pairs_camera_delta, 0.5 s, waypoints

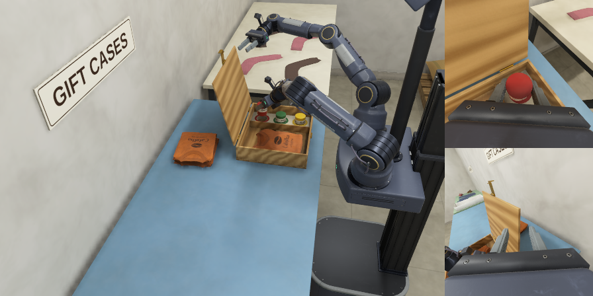R 105 -481 1860, -69 66 -31, -64 -34 69, 43. L 196 -207 1900, -42 25 87, 76 -42 49, 49. Base. Camera 1113, -5 -79 -61

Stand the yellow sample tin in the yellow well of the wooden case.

R: position x=+0 y=+0 z=+1 | L: position x=+1 y=+10 z=+23 rotation rx=+0.1 ry=+0.0 rz=+0.0 grip=-5
